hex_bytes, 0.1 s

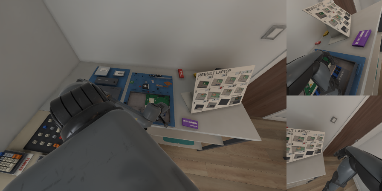R 555 231 108, 0 100 0, 74 0 68, 96, tips 17 -13 122, 29 106 123, 6 107 125, -18 107 121. L 129 618 279, 2 100 2, -66 3 -75, 29, tips 17 -15 108, 27 -78 109, 6 -44 75, -13 -40 67. Base. Head 48 55. Camera 661, 0 82 58, 100 0 0

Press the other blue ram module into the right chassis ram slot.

80080080080080080000080080080080080080080080080080080080080880A8017F97FF96EB39800800800800800800800800800800800800800800800800800
